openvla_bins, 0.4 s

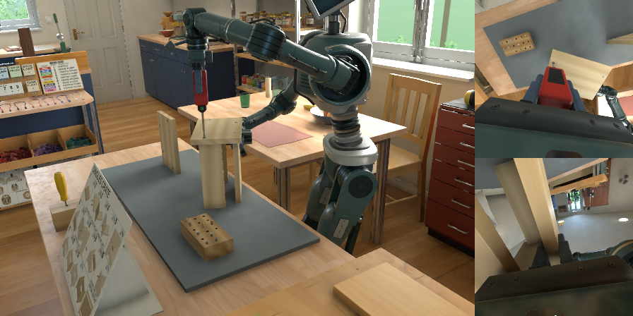R -2 -46 1605, -3 37 -93, 100 -4 -4, 18. L -120 -222 1379, 2 93 36, -2 -36 93, 42. Base. Camera 737, -5 -93 -37

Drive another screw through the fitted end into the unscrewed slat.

128 128 128 128 128 128 0 128 129 128 128 128 128 74 128 128 128
